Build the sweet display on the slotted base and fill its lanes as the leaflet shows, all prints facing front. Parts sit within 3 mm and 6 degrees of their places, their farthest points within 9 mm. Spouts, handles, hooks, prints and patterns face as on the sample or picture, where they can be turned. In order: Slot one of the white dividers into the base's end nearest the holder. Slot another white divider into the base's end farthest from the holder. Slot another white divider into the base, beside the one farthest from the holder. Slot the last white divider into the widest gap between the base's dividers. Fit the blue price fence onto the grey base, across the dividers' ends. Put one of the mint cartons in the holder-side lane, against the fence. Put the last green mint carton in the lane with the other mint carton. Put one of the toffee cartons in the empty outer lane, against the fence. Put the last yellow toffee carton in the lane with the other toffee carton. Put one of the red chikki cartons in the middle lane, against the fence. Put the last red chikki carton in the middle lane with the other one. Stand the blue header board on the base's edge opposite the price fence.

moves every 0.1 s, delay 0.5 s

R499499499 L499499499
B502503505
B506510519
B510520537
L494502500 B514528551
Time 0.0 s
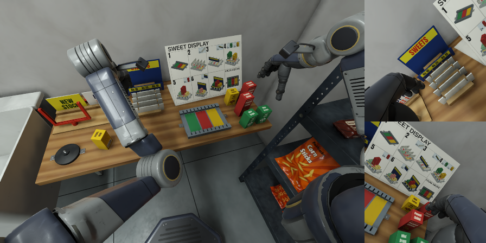C552 R572583352500600500485500599096t515488623i521606624m504606625r487607622l472604602e613581278 L449597357500600500515500401096t515512623i521394624m504394625r487393622l472396602e483597285

B517533558
B517533559
B515530554
B512523543
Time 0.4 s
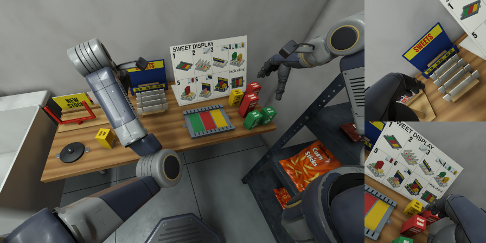C552 R571583352499600500485500599096t515488623i521606624m504606625r487607622l472604602e613581277 L448597357499600500515500401096t515512623i521394624m504394625r487393622l472396602e483597286

B507514526
B502504509
hold
hold
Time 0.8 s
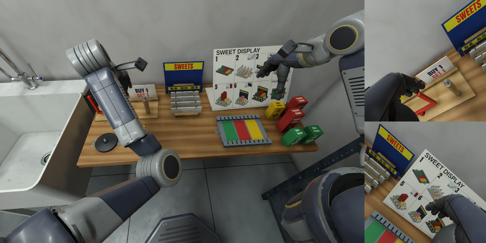C552 R572583352500600499485501599096t515488623i521606624m504606625r487607622l472604602e617581275 L448598356500600499515499401096t515512623i521394624m504394625r487393622l472396602e487597284

hold
hold
hold
hold
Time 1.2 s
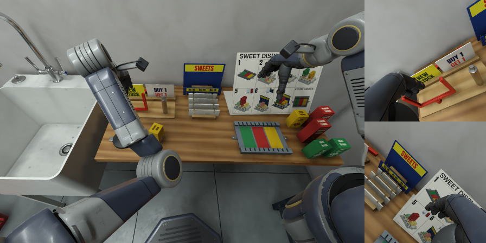C552 R572583351500600500485500599096t515488623i521606624m504606625r487607622l472604602e614581278 L449598356500600500515500401096t515512623i521394624m504394625r487393622l472396602e484597285

hold
hold
R499499499 L499500499
Ri501500500r500487501l500497502 L498500499
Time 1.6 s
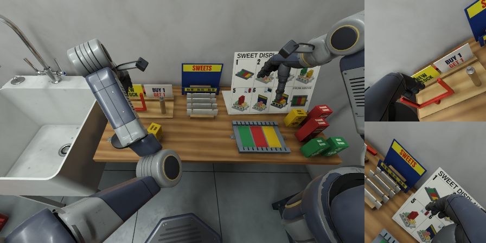C552 R572583352499600500485500599096t515488623i521606624m504606625r487607622l472604602e613581279 L448598357500600500515500401096t515512623i521394624m504394625r487393622l472396602e483597285

Ri502500500m501500500r500460494l502476507
Ri502500500m502500500r502439468l506444494
Rm502500500r503449451l507439465
Rr502476453l504462454
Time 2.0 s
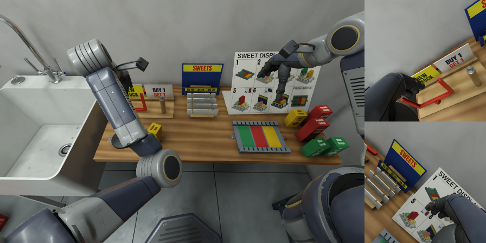C552 R572583352499600500485500599096t515488623i521606624m504606625r487607622l472604602e613581279 L448597357500600500515500401096t515512623i521394624m504394625r487393622l472396602e483597285

Rr501496474l501491465
Rl500500488
Rt500501501i501497501m500498500l501501495
R494504501t500510501i501487501m500490500 L498497493
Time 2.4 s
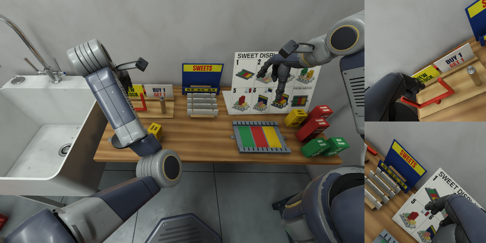C552 R572583352500600500485500599096t515488623i523605624m505606625r487564613l474576609e613581279 L448598357500600500515500401096t515512623i521394624m504394625r487393622l472396602e483597285

R486511505501501500500t500512501i500485501m500488500 L497494486500501500500
R476521510503503500500t500515501i500488500m500488500 L495502473500502500500
R467531514504504500500t500513500i500490500m500488500 L492515460500503500500
R463536516504504500500t500513500i500489500m500488500 L490524453500504500500
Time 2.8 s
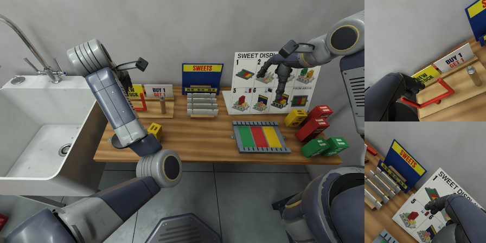C552 R572583352500600500485500599096t515488623i523605624m506606625r490540567l478538562e613581279 L448598357500600500515500401096t515512623i521394624m504394625r487393622l472396602e483597285

R461537517504504500500t500513500i500489500m500488500e483519513 L490528451500505499500e498529471
R461538518504504500500t500512500i500489500m500488500e481518514 L491529451499504499500
R461539518504504500500t500510500i500488500m500488500e479519514 L491528451499504500500
R461539518504504501500t500509500i500487500m500488500e476519514 L491529451499504500500
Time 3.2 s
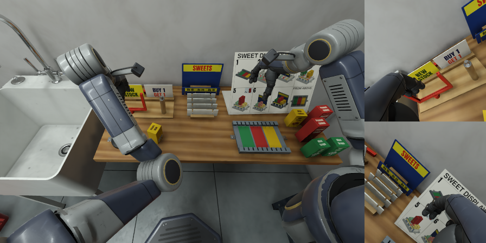C552 R564590356499600502488498599074t515502624i524589626m506593625r490540566l479539560e611584281 L447598348500600500513500401096t515512623i521394624m504394625r487393622l472396602e483599284

R461538518505504500500t500509500i500487500m500488500e475518514 L491529452500504500500
R467532514504504500500t500510500i500494500m500489500e478515512 L492524459500503500500
R477524510503503500500t500508500i500496500m500495500e483511508 L493517469499502500500
R483520508502502500500t500504500m500497500e486508506 L495515475499502499500
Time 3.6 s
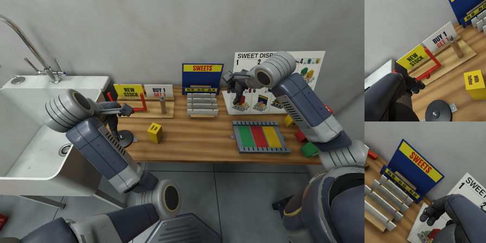C552 R548608365500600507494493600043t515518624i524575626m506577625r490540566l479539560e603593287 L443611327500600500506500400096t515512623i521394624m504394625r487393622l472396602e482613271

R483520508502502500500t500500499i500498499e486507505 L497515477499502499500
R486520506502502500500t500506498i499496498m500495498r500500499l500501499e488508503 L496513480500502500500
R490519504t500502500i500500499m500499500r500500499e491508501 L496512482
R494512503i500501501r500499500e495505500 L498510487
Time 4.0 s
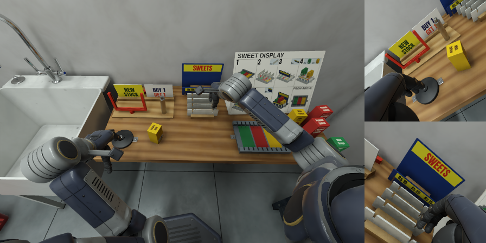C552 R533623372500599513500487599019t515529625i524562626m506563626r490540566l479539560e593600293 L439622308500600501501501400096t515512623i521394624m504394625r487393622l472396602e475626250

R499504500501500500500r500500501 L499504494499500500500
R500500499
R499499499
hold
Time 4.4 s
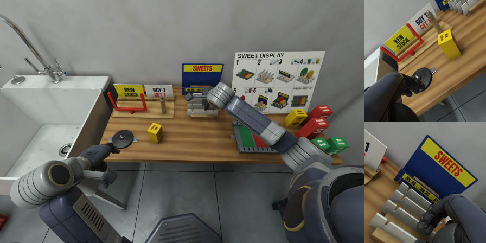C552 R526633376500599515503485599011t515534623i523559624m506559625r490540566l479539560e587604296 L437628299500600501498501400096t515512623i521394624m504394625r487393622l472396602e469631235

hold
hold
R500498498 L500500498
hold
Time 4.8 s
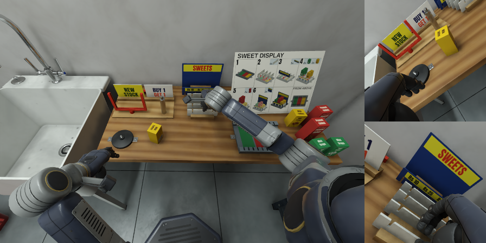C552 R525635377500599516503484599012t515533624i524561626m506560625r490540566l479540559e586605295 L437629297500600500497500400096t515512623i521394624m504394625r487393622l472396602e474628232

hold
hold
R500507502
R500515504
R499518502
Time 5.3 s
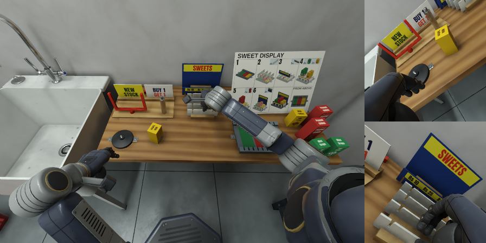C552 R525635376500599516503484599012t515533624i524561626m506560626r490540567l479540559e586605295 L437630297500600500498500400096t515512623i521394624m504394625r487393622l472396602e474628232

R499517500
R500510499
R500502499500501500500
hold
hold
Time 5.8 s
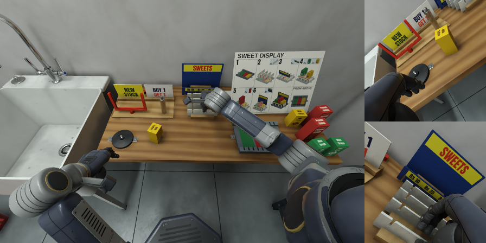C552 R525638378501599516503484599012t515533624i524561626m506560626r490540567l479540559e585607295 L437630297500600500498500400096t515512623i521394624m504394625r487393622l472396602e475628232

R500500499t500504500i500495500m500495500
Rt500505500i500494500
R500500499t500505500i500493500m500494500
Rt500505500i500493499m500494499
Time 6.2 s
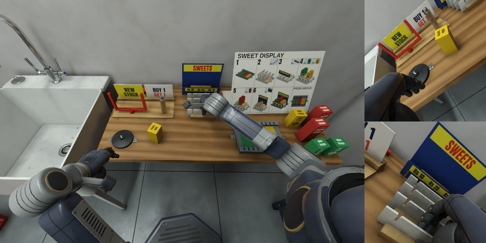C552 R525643378500599516503484599012t515533624i524561626m506560626r490540567l479540559e584609293 L437630297500600500498500400096t515512623i521394624m504394625r487393622l472396602e475628232

Rt500504500
Rt500504499i499497499m500499499r500500499
Rt501509496i499497498m500498498r500500497l500500498
R500498499t501513495i498495498m500496498
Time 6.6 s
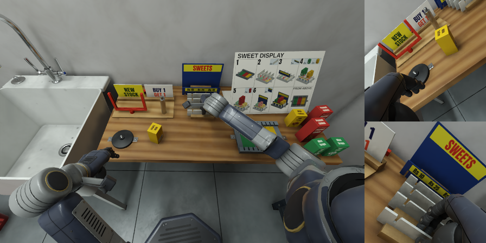C552 R525643378501599516504484599004t515537624i524556626m506556626r490540567l479540559e584609293 L437630297500600500498500400096t515512623i521394624m504394625r487393622l472396602e475628232

R500488499t501511496m500495498r500500497l501500497e503493505
R504477497500502500500i498493498r500500497e505490507
R519475492500510500500t501511496r500500497l501501498e507494500
R536478486500519500500r500500497l500500498e509500492
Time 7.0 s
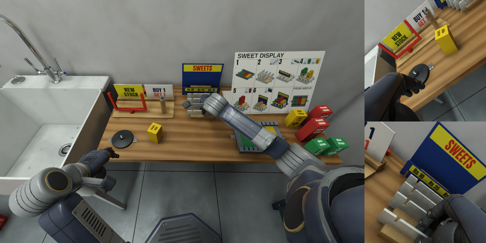C552 R525643378501599516504484599001t515537625i524553626m506553626r490540566l479540559e584609293 L437630297500600500498500400096t515512623i521394624m504394625r487393622l472396602e475628232

R548487481499525500500e509505486
R554497479499528500500m499495497r500500497l500500498e508509482
R556501478499530500500e508509480
R557501478499530500500e507508482 L499500499
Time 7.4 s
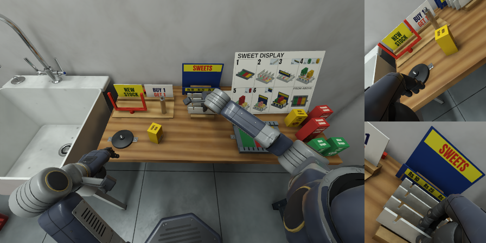C552 R527637377501599516507484599000t515539624i523553626m507554625r490540562l479540556e585606295 L437630297500600500498500400096t515512623i521394624m504394625r487393622l472396602e475628232

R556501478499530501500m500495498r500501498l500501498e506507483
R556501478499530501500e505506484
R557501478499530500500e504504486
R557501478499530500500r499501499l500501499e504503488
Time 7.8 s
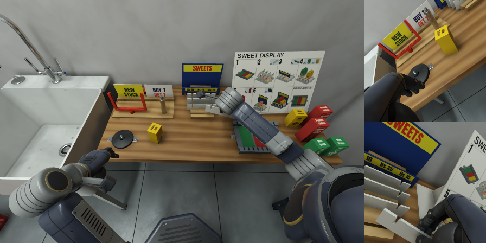C552 R549633369506599513544485589000t515539624i523553626m506554625r490540559l479540553e589609289 L437630297500600500498500400096t515512623i521394624m504394625r487393622l472396602e474628232

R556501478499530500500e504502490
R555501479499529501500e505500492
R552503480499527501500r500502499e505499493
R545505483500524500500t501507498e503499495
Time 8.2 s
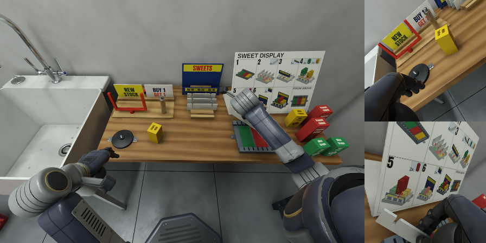C552 R571633360509599509575487565000t515539624i523553626m507554625r490541557l478541552e592612280 L437630297500600500498500400096t515512623i521394624m504394625r487393622l472396602e474628232

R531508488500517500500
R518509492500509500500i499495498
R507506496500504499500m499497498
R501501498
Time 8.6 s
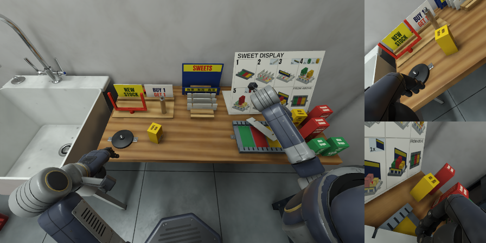C552 R599634349510599503597489520000t515543623i523551625m506551624r490542556l478542551e594613275 L437630297500600500498500400096t515512623i521394624m504394625r487393622l472396602e474628232

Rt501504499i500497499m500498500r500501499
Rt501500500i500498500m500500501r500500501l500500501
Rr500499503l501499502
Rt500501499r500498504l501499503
